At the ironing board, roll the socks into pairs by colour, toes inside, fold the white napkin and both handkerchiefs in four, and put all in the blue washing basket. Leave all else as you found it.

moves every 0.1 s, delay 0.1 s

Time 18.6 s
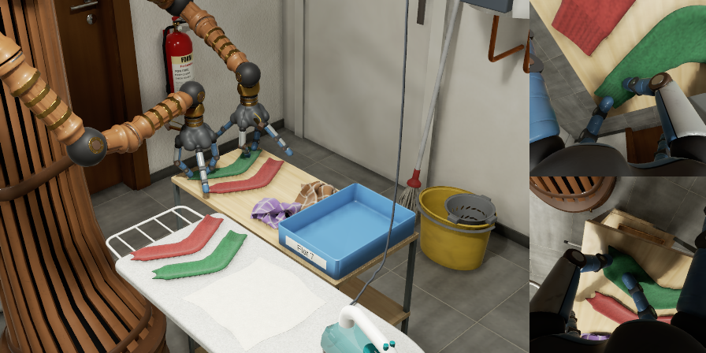C531 R436805776500600500597500525031t500475678i646500657m500525678r354500657e369736696 L480805811500600500459500409031t500525678i646500658m500475678r354500657e418694885

Rm500497501 Lm500504501
Rm500496501 Lt500495500m500504500
Rt500504501m500496501 Lt500495500m500505500
Rt500504501m500496501 Lt500495500m500504500
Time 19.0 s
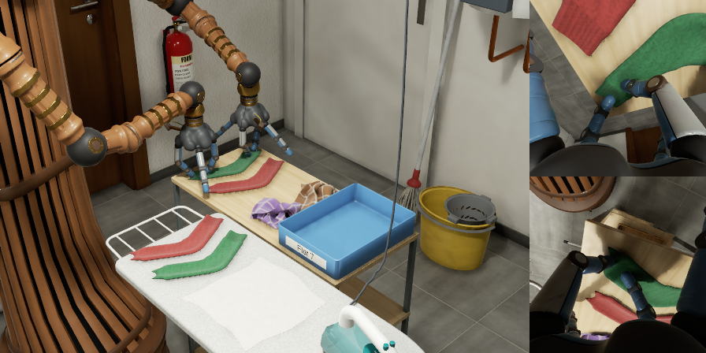C531 R436805776500600500597500525022t500479679i646500657m500520678r354500657e369736696 L480805811500600500459500409019t500519678i646500658m500480678r354500657e418694885

Rt500504500m500496500 Lm500503501
Rt500505500m500495500 Lt500496501m500503501
Rt500505500m500496500 Lt500496501m500503501
Rt500504500m500496500 Lt500496501m500504501
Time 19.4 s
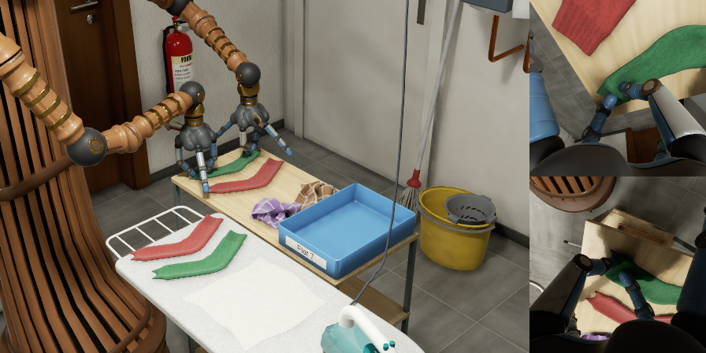C531 R436805776500600500597500525010t500486679i646500657m500515678r354500657e369736696 L480805811500600500459500409008t500513679i646500658m500486678r354500657e418694885

Rt500505500m500496500 Lt500502500m500504500
Rt500504500m499496500 Lm500504500
Rt500504500m499496500 Lm500504500
Rt500504500m499496500 Lm500503501
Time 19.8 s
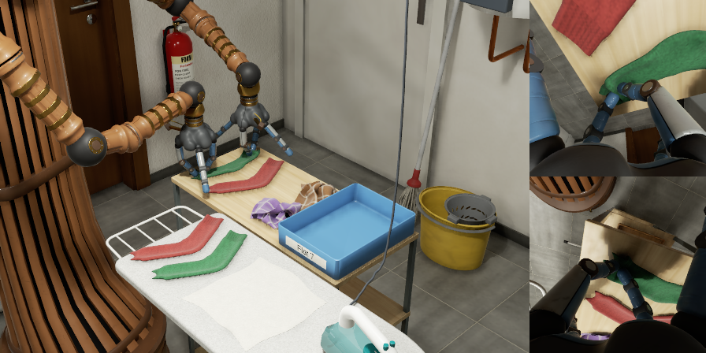C531 R436805776500600500597500525000t500491679i646500657m500511678r354500657e369736696 L480805811500600500459500409002t500513678i646500658m500492678r354500657e418694885

Rt500505500m500501500 Lm500503502
Rt500506500 Lm500504503
Rt500505498i499500501m500494497r501500501 Lt500493497i498500502m500509494r501500501
Rt500512492i494500505m500480489r506500505 Lt500482490i495500505m500521483r505500504
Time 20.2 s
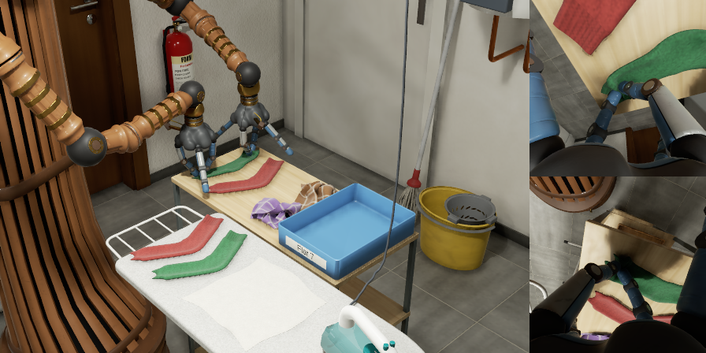C531 R436805776500600500597500525000t500495680i646500657m500513679r354500657e369736696 L480805812500600500459500409000t500516680i646500658m500497680r354500658e418694885

Rt500520485i493500506m500467479r507500506 Lt500472483i493500506m500531471r508500507
Rt500522483i492500506m499466475r508500506 Lt500475484i492500507m500533473r508500506
Ri492500506r508500506 Li492500506m500533474r508500506
Ri492500506r508500506 Li492500506r508500506
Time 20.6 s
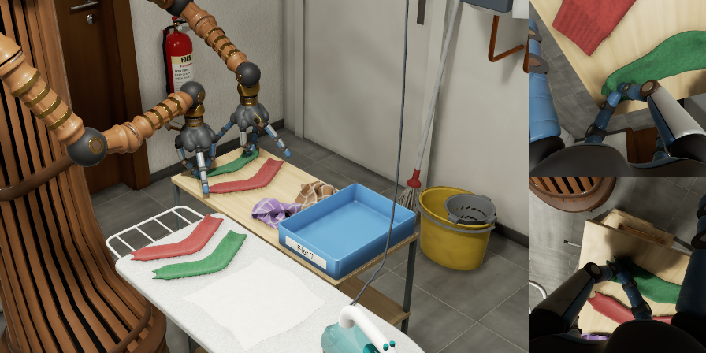C531 R436805776500600500597500525000t500496678i637500664m501508678r363500664e369736696 L480805811500600500459500409000t500513678i637500665m500494678r363500665e418694885

Ri492500505r508500505 Li492500506r508500505
Ri492500505r508500505 Li492500505r508500505
R499500500i492500505r508500505 L498501500r508500505
R500497501i492500505r508500505 L498498499i498500501r508500505
